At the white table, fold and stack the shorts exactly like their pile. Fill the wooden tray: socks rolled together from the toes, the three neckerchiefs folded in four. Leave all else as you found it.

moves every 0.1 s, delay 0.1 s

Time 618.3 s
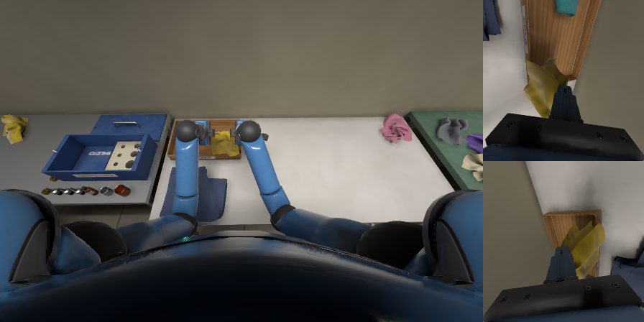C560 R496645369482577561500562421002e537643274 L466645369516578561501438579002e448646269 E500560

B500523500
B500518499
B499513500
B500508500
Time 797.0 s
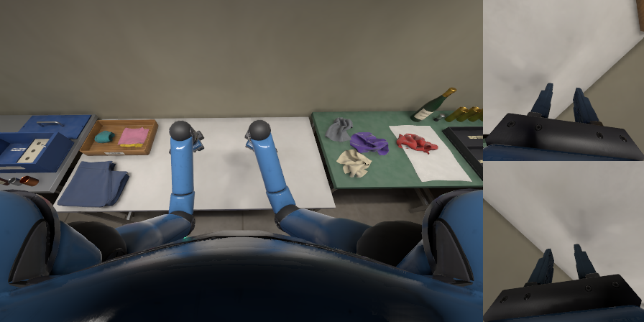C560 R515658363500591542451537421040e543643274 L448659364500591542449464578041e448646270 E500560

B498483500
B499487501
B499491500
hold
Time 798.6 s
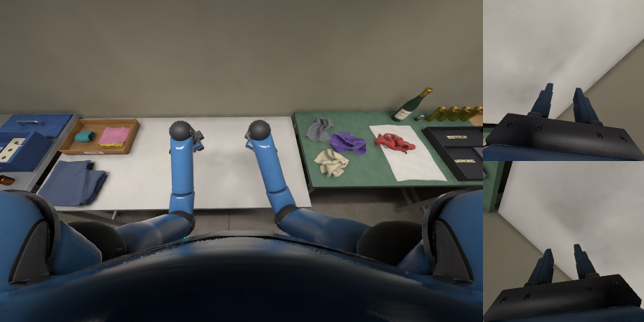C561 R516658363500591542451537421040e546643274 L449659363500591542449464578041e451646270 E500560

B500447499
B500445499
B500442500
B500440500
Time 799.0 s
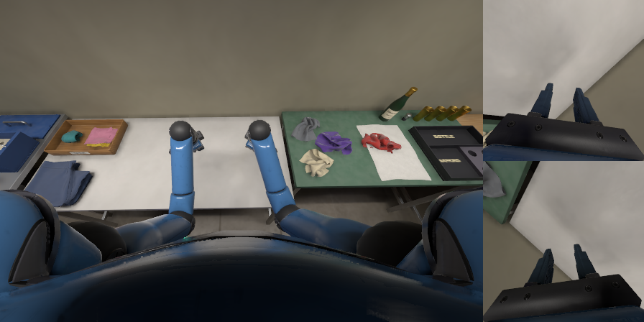C560 R516658363500591542451537421040e545643274 L449659363500591542449464578041e451646270 E500560

B500438499
B500437499
B500435499
B500435499
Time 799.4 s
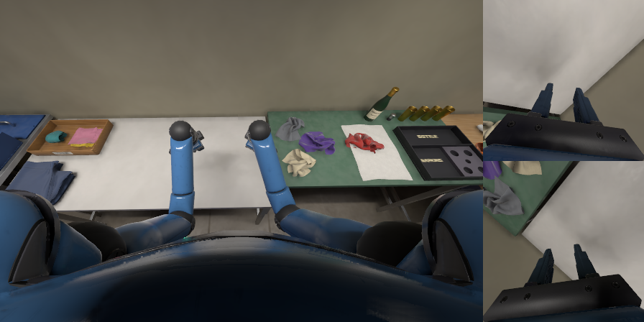C560 R516658363500591542451537421040e546643274 L449659363500591542449464578041e451646270 E500560

B500435499
B500435500
B500435500
B500436499
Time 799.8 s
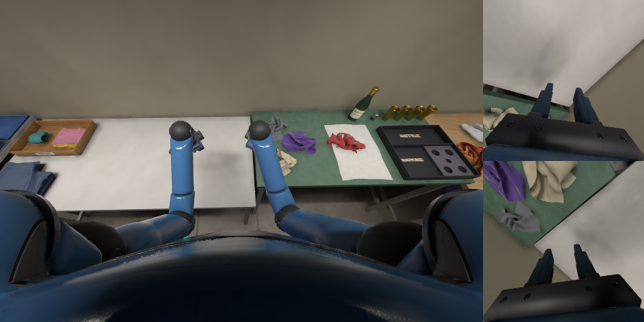C561 R516658363500591542451537421040e545643274 L449659363500591542449464578041e451646270 E500560

B500437499
B500439500
B500441499
B500443499
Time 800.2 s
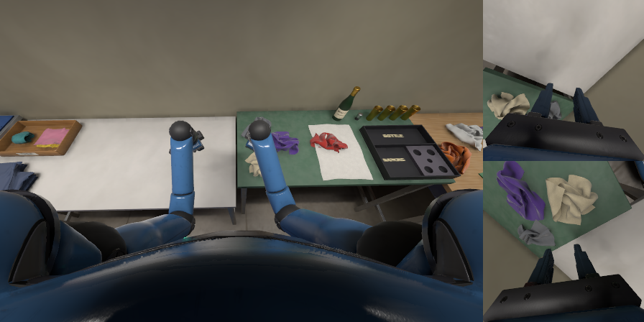C561 R515658363500591542451537421040e545643274 L448659363500591542449464578041e450646270 E500560

B500446500
B500449500
B500452499
B500456499
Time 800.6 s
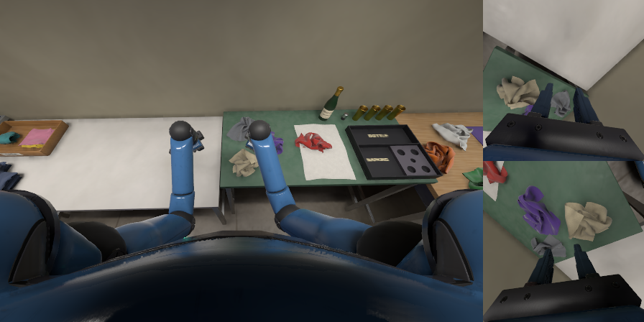C560 R515658363500591542451537421040e544643274 L449659363500591542449464578041e449646270 E500560

B500460500
B500464500
B500468499
B500472499
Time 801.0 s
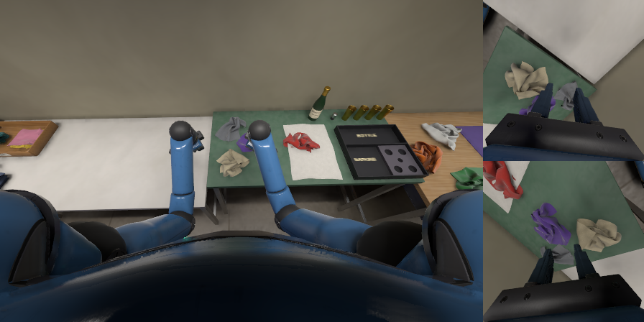C561 R515658363500591542451537421040e543643274 L448659363500591542449464578041e448646270 E500560

B500477500
B500482500
B500487500
B500492500
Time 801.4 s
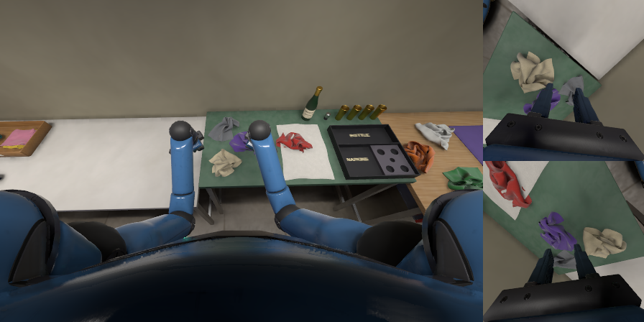C560 R515658363500591542451537421040e542643274 L448659363500591542449464578041e447646270 E500560

hold
B501495500
B504488500
B508478500
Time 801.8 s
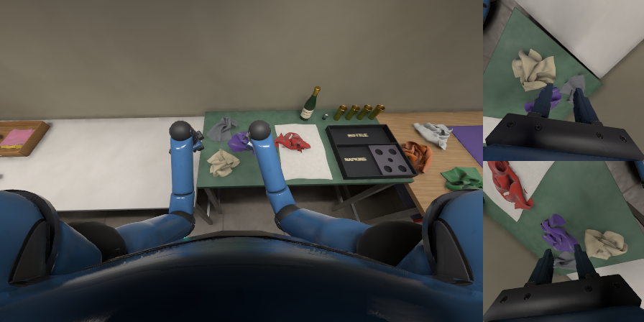C560 R516658363500591542451537421040e544643274 L449659364500591542449464578041e449646270 E500560

B511470499
B514461499
B517454499
B519448499
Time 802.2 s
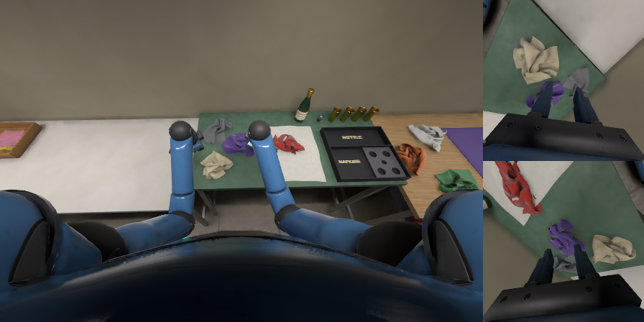C560 R516658363500591542451537421040e545643275 L449659364500591542449464578041e450646271 E500560

B521444499
B522440499
B523438499
B523436499
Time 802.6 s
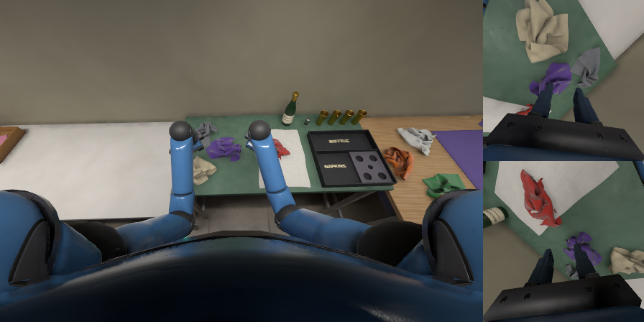C560 R516658363500591542451537421040e543643274 L449659364500591542449464578041e448646270 E500560

B524436499
B523437499
B522440499
B520444499
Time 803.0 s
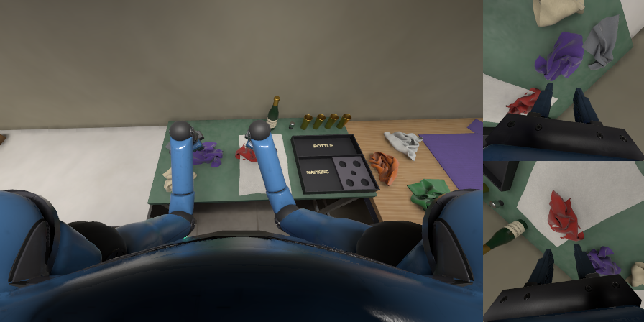C561 R515658363500591542451537421040e545643275 L448659363500591542449464578041e450646271 E500560

B518450499
B516456499
B514463500
B511471500
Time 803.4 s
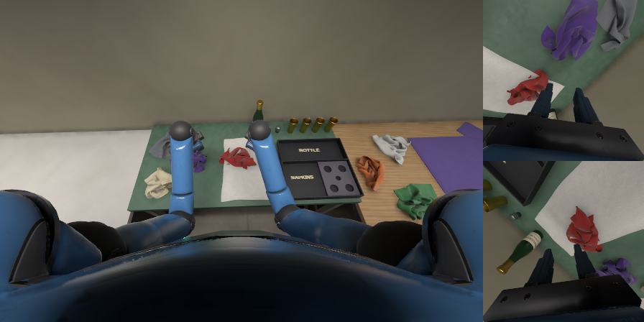C561 R515658363500591542451537421040e541643274 L448659363500591542449464578041e446646269 E500560

B508479499
B505488499
hold
hold
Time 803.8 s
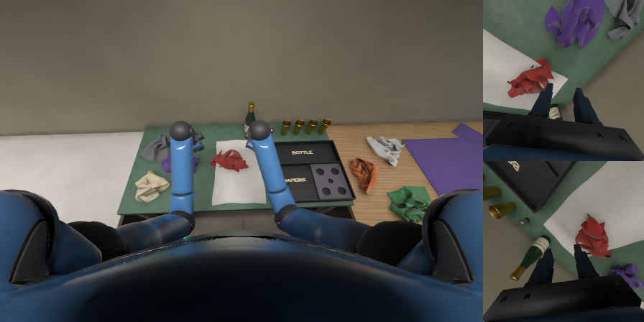C561 R515658363499591542451536421040e541643273 L448659363499591542449464578041e446646269 E500560

hold
hold
hold
hold
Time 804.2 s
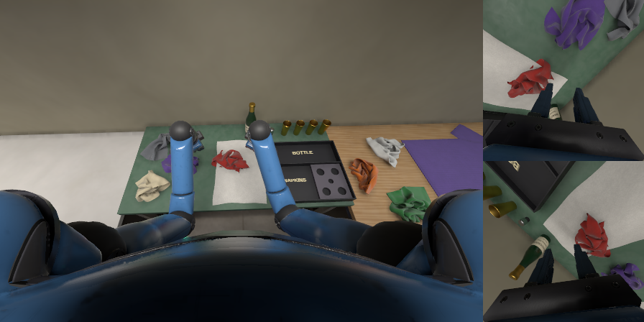C560 R516658363500591542451537421040e543643274 L449659364500591542449464578041e448646270 E500560

R501502498502496499497
R499504495504492498500
R497507491505491498500
R496511488505491498500
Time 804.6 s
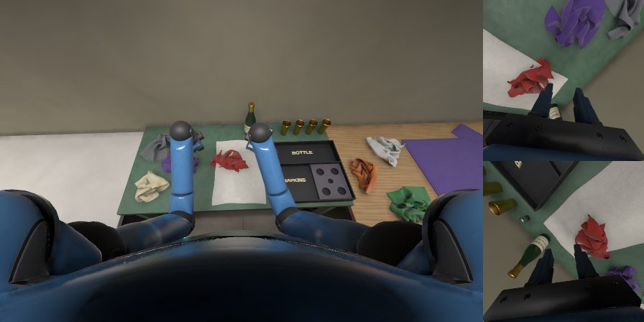C561 R515659362498589545456540419040e542644271 L449659363500591542449464578041e447646269 E500560

R496514486504491498500
R497517484504491498497
R496519483505491499500
R495521483505491499500
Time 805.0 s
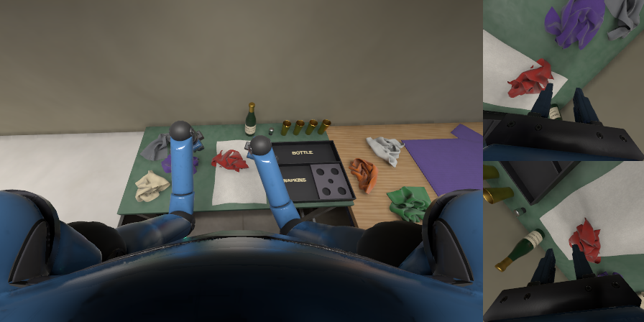C560 R514666356494586551470547417034e548648258 L449659363500591542449464578041e447646270 E500560

R495521483504491498500
R494521483504491498497
R494521485505491498500
R494521487505491498500
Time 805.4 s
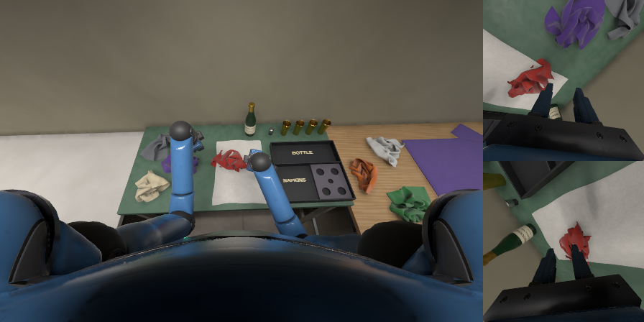C560 R511675348489582556483553417031e553650246 L449659364500591542449464578041e447646270 E500560

R494520491505491499500
R495518495504491499500
R494518497504492498500
R494517499504493498497
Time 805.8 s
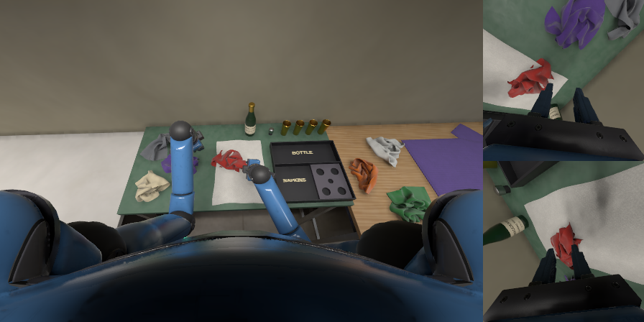C560 R509684345483579559496559420031e556650240 L449659364500591542449464578041e447646270 E500560

R493518500504493498500
R492518501505493498500
R491518502505493498500
R491518502504493498500
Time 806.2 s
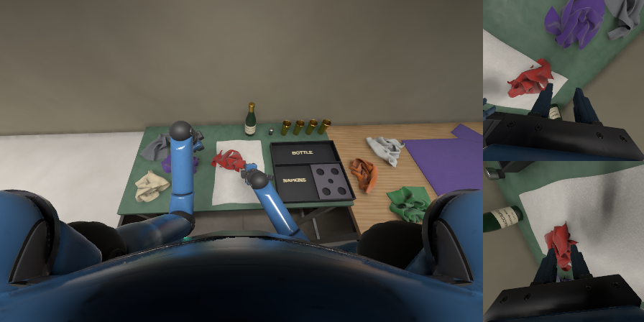C560 R505692345479575562506565424028e557649239 L449659363500591542449464578041e447646270 E500560

R492518502504493498500
R492517501504493498500
R492516501504493498500
R492514502504493499500
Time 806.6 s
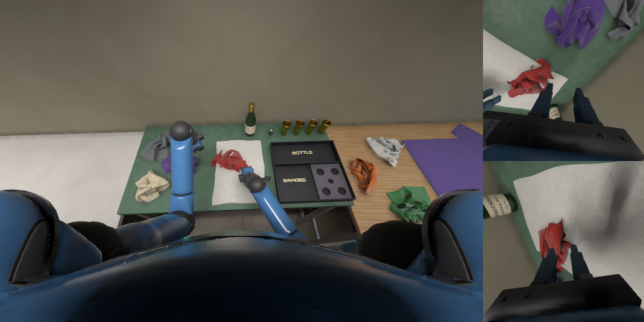C561 R502700346475572564516569429028e556649240 L449659363500591542449464578041e447646270 E500560

R493512502505494499500
R495510501505494498500
R497507500504493498500
R498504500504494498500
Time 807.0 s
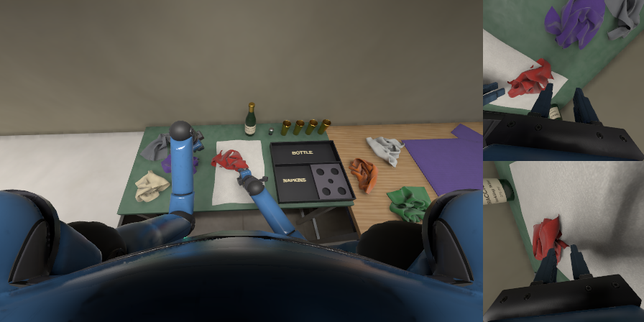C561 R499705347470568567525573436028e556650240 L449659363500591542449464578041e447646270 E500560

R499502500502496499500
R500500500
hold
hold
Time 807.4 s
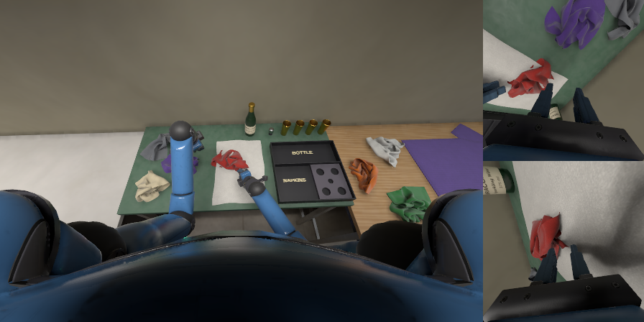C560 R499706347468567567529574439028e556650240 L449659363500591542449464578041e447646270 E500560

R499502500500500500497
R499504501
R498506503
R497508503
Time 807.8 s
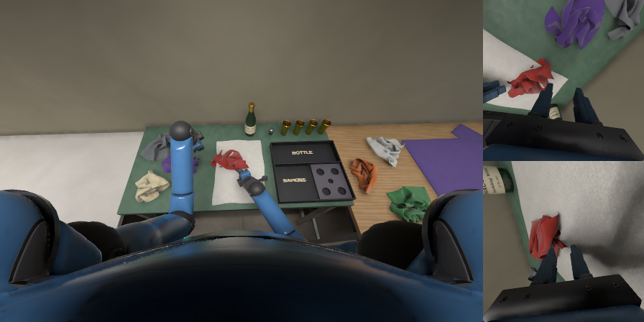C560 R498707347468567567529574439026e555650241 L449659364500591542449464578041e447646270 E500560

R496510503
R496509504
R496509506
R495511508
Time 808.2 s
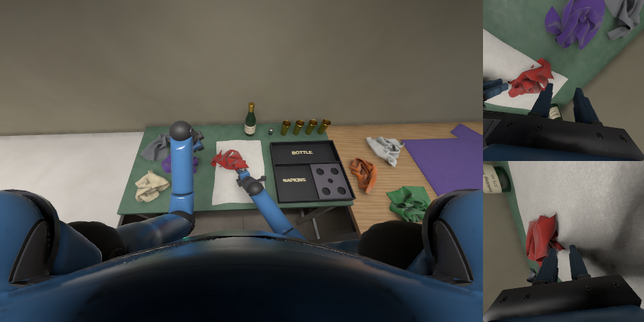C560 R497710349468567567529574440025e554650244 L448658364500591542449463578041e447646271 E500560

R494512510
R492513513
R491513516
R490513518
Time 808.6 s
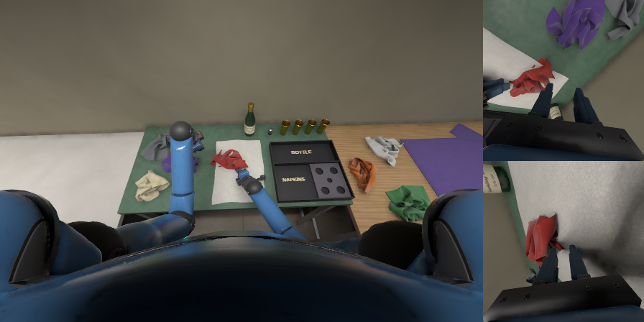C560 R496710351469568566529573439025e553650247 L448658365500590543449463578041e446646272 E500560

R490514519
R490514519
hold
R491514518
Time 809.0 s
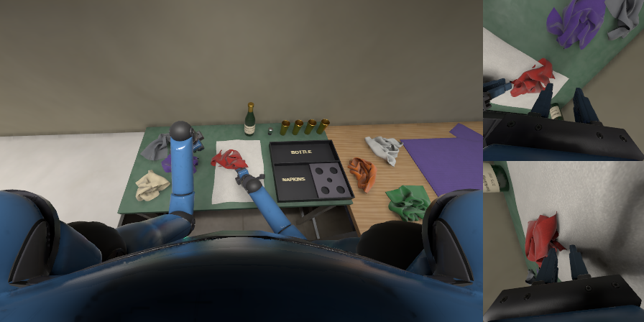C560 R495710352469569565530572438025e552650249 L448658365500590543449463578041e446646273 E500560

R498504505499500500500
L498504506
hold
hold
